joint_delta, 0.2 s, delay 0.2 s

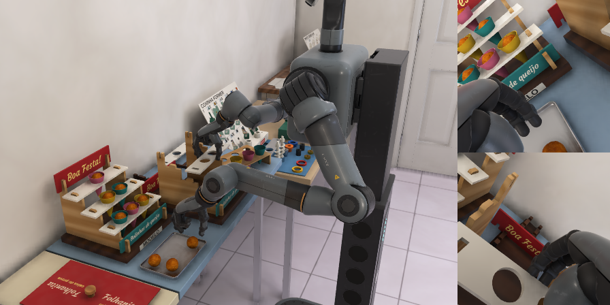R joints 37 25 -69 122 8 -101 80, 433 49 177, -2 -1 -100, 100 4 -2, 52, tips 16 12 123, 27 81 125, 6 81 125, -13 42 57. L joints -41 20 -3 136 12 -56 9, 342 327 69, 0 -1 -100, -100 -3 0, 46, tips 16 -15 124, 26 -78 125, 6 -78 125, -13 -40 67. Torso joints 742. Base. Camera -256 1287 837, 40 -81 -42, -90 -44 -1

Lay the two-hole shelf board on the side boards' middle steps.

R504480482446490539512485t500508499i500496500m500497499r500499501 L500500501500501500500501t500500500i500499500m500499500r500500500 B500500500
